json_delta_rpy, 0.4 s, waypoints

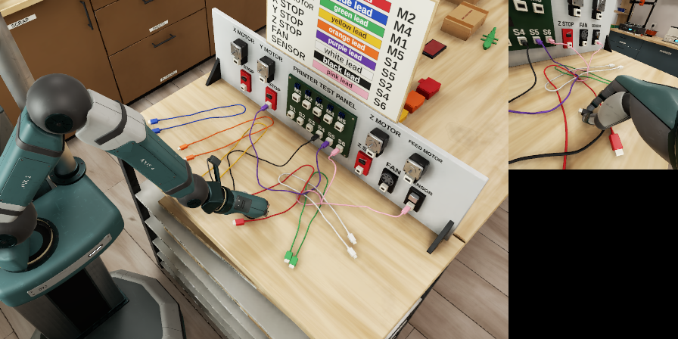R 305 483 15, -22 47 -86, 91 42 -1, 1, tips 15 35 125, 16 58 126, 7 44 67. Base. Camera 779 20 1009, -45 43 -78, 70 72 -1

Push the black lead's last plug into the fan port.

{"arm": {"position": {"x": 11.1, "y": 2.8, "z": -11.2}, "rotation": {"roll": 17.2, "pitch": 7.5, "yaw": -10.8}, "grip": 0.00, "thumb": {"thumb_x": -0.3, "thumb_y": 6.0, "thumb_z": -1.3}, "index": {"index_x": 0.0, "index_y": -6.0, "index_z": -2.0}, "middle": {"middle_x": 0.0, "middle_y": -0.8, "middle_z": 0.8}}, "base": {"forward": 0.1, "left": 0.0, "turn_left": 0.0}}
